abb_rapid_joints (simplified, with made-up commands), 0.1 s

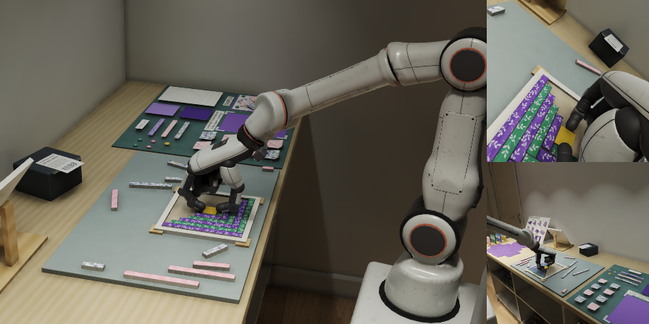R joints 8 -7 129 17 28 -42, 551 -9 23, 0 0 -100, 99 15 0, 12, tips 24 42 155, 25 86 157, 9 64 89, -14 61 80, -31 59 73. Torso joints 321. Base. Camera 101 1226 782, 26 -86 -43, -95 -32 6
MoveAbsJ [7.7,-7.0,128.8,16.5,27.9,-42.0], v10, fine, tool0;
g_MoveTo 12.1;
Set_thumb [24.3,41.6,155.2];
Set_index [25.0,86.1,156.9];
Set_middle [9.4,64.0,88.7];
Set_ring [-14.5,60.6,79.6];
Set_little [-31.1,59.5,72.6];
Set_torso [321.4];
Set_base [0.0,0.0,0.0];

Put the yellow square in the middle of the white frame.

MoveAbsJ [7.7,-7.0,128.7,16.6,28.0,-42.0], v10, fine, tool0;
g_MoveTo 13.2;
Set_thumb [24.4,40.7,155.2];
Set_index [25.0,87.7,157.0];
Set_middle [9.5,64.0,88.6];
Set_ring [-14.4,60.3,79.4];
Set_little [-30.4,58.9,73.2];
Set_base [0.0,-0.1,0.0];
